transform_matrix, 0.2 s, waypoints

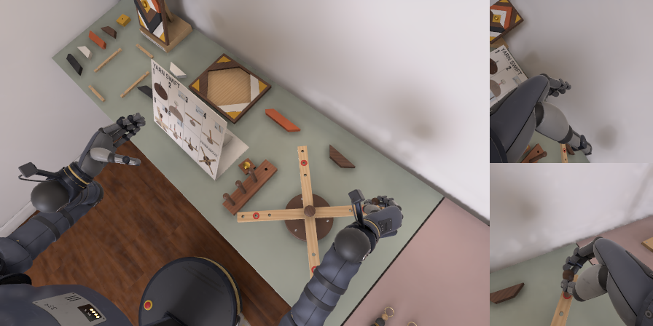R 719 -522 214, 50 26 -83, 50 -87 3, 14, tips 15 30 124, 24 59 126, 6 60 125, -10 43 56, -22 42 51. L 536 32 490, 59 -80 -9, -80 -60 3, 96, tips 15 12 123, 21 -106 124, 4 -106 125, -13 -107 122, -28 -104 102. Base. Camera 458 -405 1014, 24 31 -92, 48 -86 -17
right matrix: 0.710 0.500 0.496 0.719 0.428 -0.866 0.260 -0.522 0.559 0.028 -0.829 0.214; gripper: 0.014; thumb: 0.015 0.030 0.124; index: 0.024 0.059 0.126; middle: 0.006 0.060 0.125; ring: -0.010 0.043 0.056; little: -0.022 0.042 0.051
left matrix: 0.082 -0.802 0.591 0.536 -0.056 -0.596 -0.801 0.032 0.995 0.033 -0.094 0.490; gripper: 0.096; thumb: 0.015 0.012 0.123; index: 0.021 -0.106 0.124; middle: 0.004 -0.106 0.125; ring: -0.013 -0.107 0.122; little: -0.028 -0.104 0.102
base: 0.000 0.000 0.000

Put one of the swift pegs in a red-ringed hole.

right matrix: 0.717 0.501 0.484 0.720 0.426 -0.865 0.263 -0.522 0.551 0.017 -0.834 0.208; gripper: 0.000; thumb: 0.018 0.044 0.120; index: 0.023 0.051 0.123; middle: 0.006 0.056 0.124; ring: -0.011 0.042 0.056
left matrix: 0.082 -0.802 0.591 0.536 -0.055 -0.596 -0.801 0.032 0.995 0.033 -0.093 0.490
